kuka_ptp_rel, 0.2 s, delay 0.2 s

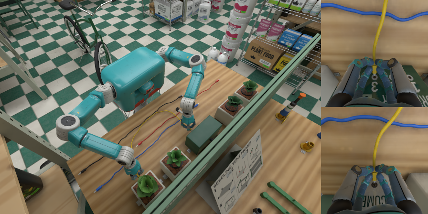R joints 109 85 -113 99 105 -65 -11, 494 -430 876, 14 -1 -99, 75 65 10, 11, tips 0 -11 122, 10 0 122, 0 14 123, -14 0 123. L joints 111 24 -94 75 103 -72 23, 523 -7 877, 16 -2 -99, -65 75 -12, 11, tips 0 10 122, 10 0 122, 0 -14 123, -14 0 123. Torso joints 324. Base. Camera 770 -479 1791, -43 41 -80, 72 69 -3

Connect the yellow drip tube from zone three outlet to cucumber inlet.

R: PTP_REL {A1 -0.31, A2 -0.88, A3 0.31, A4 -1.31, A5 0.42, A6 -0.13, A7 -0.48}
R: GRIP(0.0)
L: PTP_REL {A1 -0.33, A2 -0.51, A3 0.13, A4 -1.65, A5 0.04, A6 -0.25, A7 -1.14}
L: GRIP(0.0)
